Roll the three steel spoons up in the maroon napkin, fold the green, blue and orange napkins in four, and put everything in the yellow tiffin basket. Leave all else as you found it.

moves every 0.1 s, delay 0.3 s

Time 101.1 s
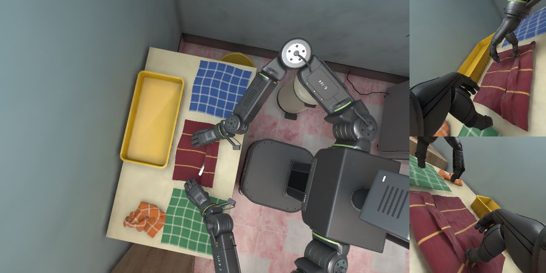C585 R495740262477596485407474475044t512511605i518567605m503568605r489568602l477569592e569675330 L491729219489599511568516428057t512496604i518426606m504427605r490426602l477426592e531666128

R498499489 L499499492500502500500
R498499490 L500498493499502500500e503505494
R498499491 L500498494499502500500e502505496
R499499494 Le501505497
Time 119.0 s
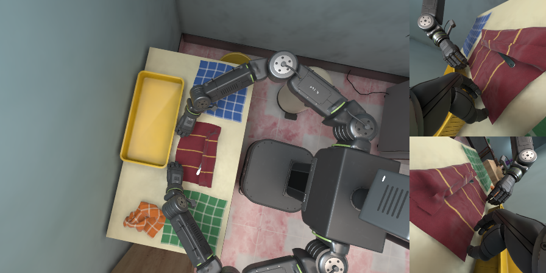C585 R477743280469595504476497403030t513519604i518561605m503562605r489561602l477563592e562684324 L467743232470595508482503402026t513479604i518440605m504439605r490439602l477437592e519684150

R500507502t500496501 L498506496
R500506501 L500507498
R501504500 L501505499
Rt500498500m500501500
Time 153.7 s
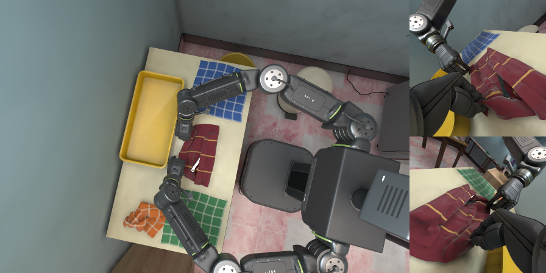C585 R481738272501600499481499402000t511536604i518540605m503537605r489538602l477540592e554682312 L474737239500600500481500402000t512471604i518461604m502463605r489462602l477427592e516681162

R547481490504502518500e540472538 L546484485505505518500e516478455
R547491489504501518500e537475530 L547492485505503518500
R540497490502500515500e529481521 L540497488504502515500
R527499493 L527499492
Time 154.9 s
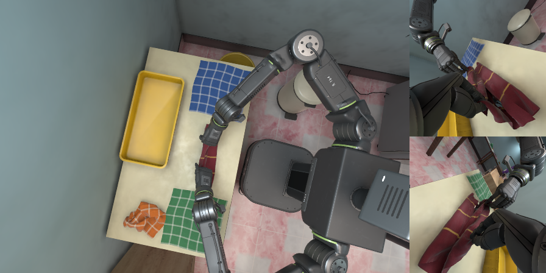C585 R502730268470595506478499402000t511538604i518541605m502537605r489538602l477540592e574667333 L495730232470595507475500403000t512470604i518461604m502463605r489462602l477427592e524669139

R518510496502500507500 L519510494502500507500
R536521492504501513500 L537521489503500513500e509502481
R552531488504500516500e520503514 L552531485505501516500
R556534485503499515500e521530519 L556534485505501515500
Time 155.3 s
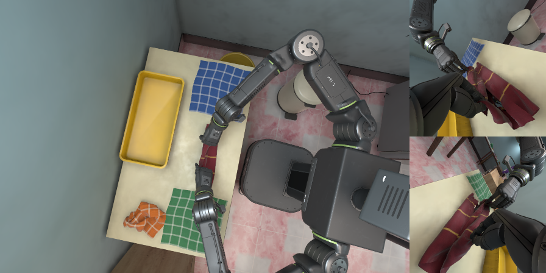C585 R502730268470595506478499402000t511538604i518541605m502537605r489538602l477540592e574667333 L495730231470595507475500403000t512470604i518461604m502463605r489462602l477427592e524669139

R542527488501499511500e518540519 L542527490504501511500
R523516493 L524516495
hold
hold
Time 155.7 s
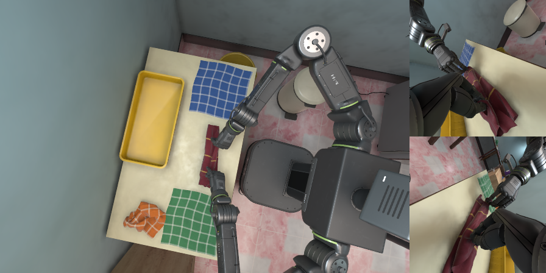C585 R515738265457590511478501403000t511538603i519541605m502537605r489538602l477540592e580668337 L508738227456589511475499403000t512470604i518461604m502463605r489462602l477427592e527673131

hold
hold
hold
R488486503499500494500 L487486504498500494500
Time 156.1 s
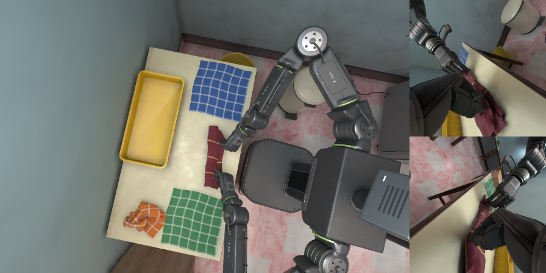C585 R520742264452587511478500403000t511538603i519541605m502537605r489538602l477540592e582675340 L513742226452587513475500403000t512470604i518461604m502463605r489462602l477427592e528678129

R475473507498500488500e487460485 L473472508496500488500
R462463510497502483500e483464482 L459462512495499483500e491461524
R456461511495503481500e480485484 L452461514495499480500e490480526
R454462510494503479500e476501483 L450462516495499479500e485498530
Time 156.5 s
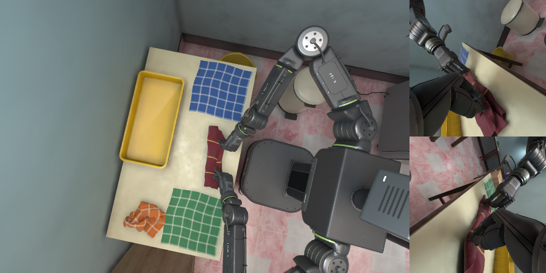C585 R519741264454588510478500402000t511538603i519541605m502537605r489538602l477540592e582674339 L512741227454588512474499403000t512470604i518461604m502463605r489462602l477427592e528677129

R453464509493502479500e470507479 L449463517496500478500e482505537
R464472506494501483500 L460470514498501483500e485506533
L477481509499501489500
R493492500
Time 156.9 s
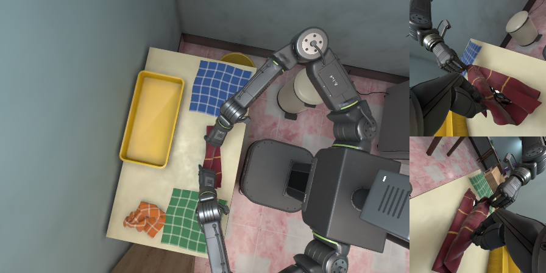C585 R505729268475596508475501403000t511538603i518541605m502537605r489538602l477540592e576666333 L496729231474596505475498403000t512470604i518461604m502463605r489462602l477427592e525668137

hold
hold
hold
hold
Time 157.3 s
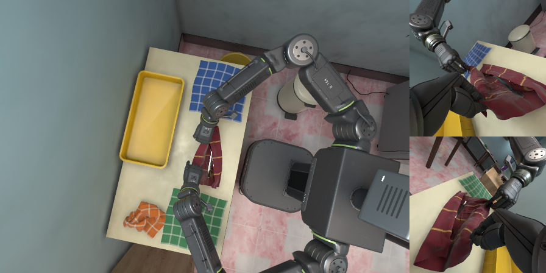C585 R498724269487599504475500403000t511538603i518540605m502537605r489538602l477540592e569667329 L489723234487599503474500403000t512470604i518461604m502463605r489462602l477427592e521669146

hold
hold
hold
hold
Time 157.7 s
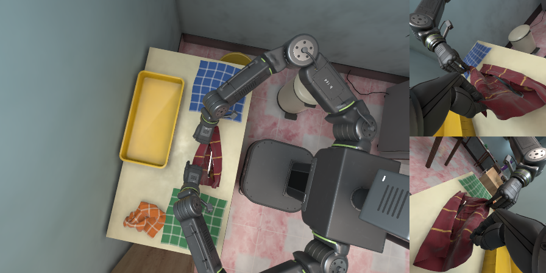C585 R498724269486599504474500403000t511538603i518540605m502537605r489538602l477540592e569667329 L489723234487599503474500403000t512470604i518461604m502463605r489462602l477427592e521669146

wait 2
R491498502499500497500 L481502503500500497500
R482497503498500494500 L464504507499500495500
R481498503 L465505507
R488499502
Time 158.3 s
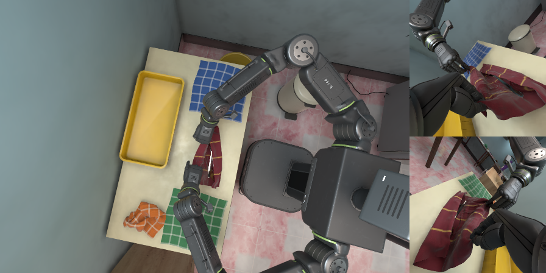C585 R498724269486599504474500403000t511538603i518540605m502537605r489538602l477540592e569667329 L489723234487599503474500403000t512470604i518461604m502463605r489462602l477427592e521669146

L494500501
hold
hold
hold
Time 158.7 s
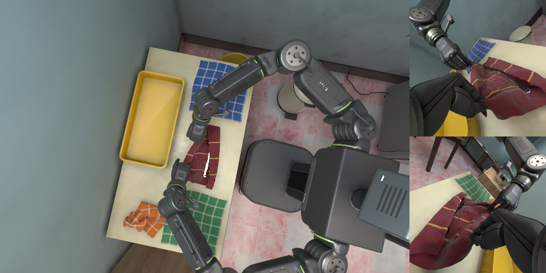C585 R492724270492600502475500403000t511538603i518540605m502537605r489538602l477540592e565669325 L478725236492600502474500403000t512470604i518461604m502463605r489462602l477427592e518673153

hold
hold
L501499500
R503499499 L503499499
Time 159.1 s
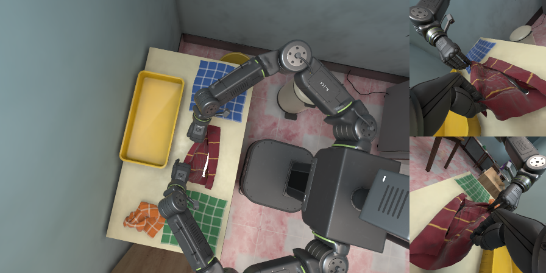C585 R492723270492600502474500403000t511538603i518540605m502537605r489538602l477540592e565669325 L479724235491600502474500403000t512470604i518461604m502463605r489462602l477427592e518673153

R507499499500500501500 L507499499
R512499498501500503500 L513498497500500501500e503494492
R517498497501500504500 L520497496501500503500
R522498496501500505500 L525496494501500504500
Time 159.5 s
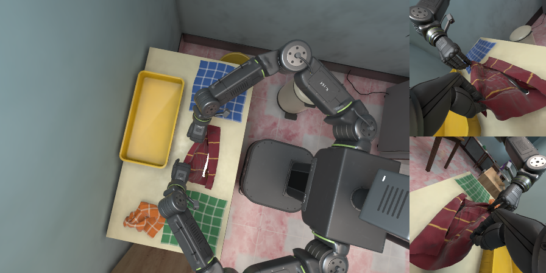C585 R493723270492600502474500403000t511538603i518540605m502537605r489538602l477540592e565669325 L479724235491600502474500403000t512470604i518461604m502463605r489462602l477427592e518673153

R524499495501499506500e516492512 L528497494501499505500
R525501495501499506500 L529498494501499504500
R524503496501498506500 L529498494502499505500
R524505496501498506500 L529500494502499505500
